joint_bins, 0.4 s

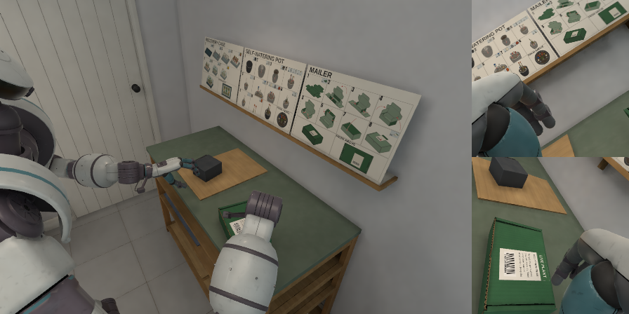R joints 38 42 -17 118 60 -81 -11, 615 -222 165, 1 0 -100, 68 73 0, 46, tips 22 13 153, 21 103 155, 9 54 92. L joints 12 51 -29 139 157 50 -115, 555 179 163, 63 -10 -77, -76 11 -64, 60, tips 21 -18 154, 30 -98 155, 6 -99 154. Torso joints 517. Base. Camera 220 -685 866, 47 69 -55, 83 -56 -1

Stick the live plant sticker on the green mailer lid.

115 138 140 141 125 130 143 97 128 128 128 128 128 128 128 128 128 128 128 128 128 128 128 128 130 128 128 128 128 128 128 128 128 128 128 128 128 128
